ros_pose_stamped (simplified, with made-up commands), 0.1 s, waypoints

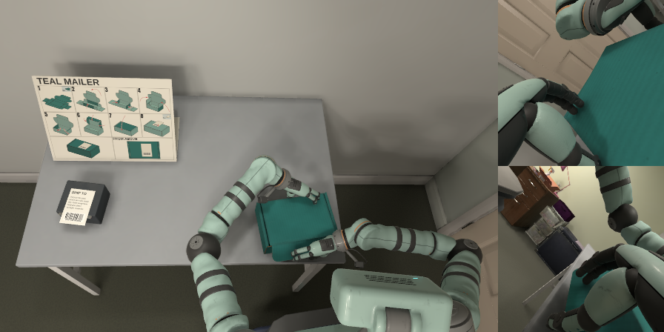R 360 -8 823, 2 45 -89, -5 89 45, 55, tips 18 4 105, 18 72 105, 4 71 106. L 534 -38 858, -5 -30 -95, 34 89 -30, 69, tips 8 2 104, 18 -78 105, 3 -79 106. Base. Camera 92 288 1974, 46 -14 -88, -15 -99 7
right_pose: {position: {x: 0.3603, y: -0.0081, z: 0.8232}, orientation: {x: -0.021, y: 0.973, z: 0.231, w: 0.016}}
right_gripper: {position: 0.0545}
right_thumb: {thumb_x: 0.0177, thumb_y: 0.0044, thumb_z: 0.1047}
right_index: {index_x: 0.0178, index_y: 0.0717, index_z: 0.1051}
right_middle: {middle_x: 0.0036, middle_y: 0.0714, middle_z: 0.1056}
left_pose: {position: {x: 0.5339, y: -0.0385, z: 0.8583}, orientation: {x: 0.176, y: 0.972, z: -0.155, w: 0.002}}
left_gripper: {position: 0.0686}
left_thumb: {thumb_x: 0.0080, thumb_y: 0.0024, thumb_z: 0.1037}
left_index: {index_x: 0.0178, index_y: -0.0783, index_z: 0.1045}
left_middle: {middle_x: 0.0032, middle_y: -0.0794, middle_z: 0.1060}
base: {forward: 0.0000, left: 0.0000, turn_left: 0.000}

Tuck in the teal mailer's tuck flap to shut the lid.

right_pose: {position: {x: 0.3719, y: -0.0079, z: 0.8386}, orientation: {x: -0.027, y: 0.972, z: 0.232, w: 0.036}}
right_gripper: {position: 0.0553}
right_thumb: {thumb_x: 0.0087, thumb_y: 0.0034, thumb_z: 0.1037}
right_middle: {middle_x: 0.0037, middle_y: 0.0707, middle_z: 0.1052}
left_pose: {position: {x: 0.5298, y: -0.0375, z: 0.8597}, orientation: {x: 0.174, y: 0.967, z: -0.186, w: -0.004}}
left_gripper: {position: 0.0659}
left_thumb: {thumb_x: 0.0129, thumb_y: -0.0001, thumb_z: 0.1043}
left_index: {index_x: 0.0178, index_y: -0.0783, index_z: 0.1055}
left_middle: {middle_x: 0.0035, middle_y: -0.0793, middle_z: 0.1055}
base: {forward: 0.0001, left: -0.0008, turn_left: 0.001}
